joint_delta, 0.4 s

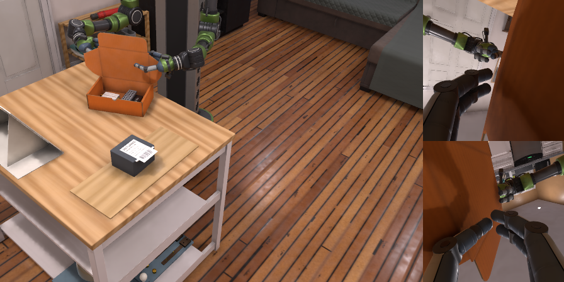R joints 24 -8 108 75 -66 -157, 489 -146 192, 18 98 -3, -96 18 21, 0, tips 0 -10 146, 12 5 147, -12 10 147. L joints 5 -2 102 74 -61 -156, 508 24 192, -5 -100 -3, 98 -4 -20, 34, tips 0 41 146, 12 -10 147, -12 -10 147. Torso joints 607. Base. Camera 1998 660 1051, -76 -15 -63, -24 97 6

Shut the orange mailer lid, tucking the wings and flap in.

R496522474483489547499t500515494i500489496m500488496 L498526466488484538488t500490498i500509497m500509497
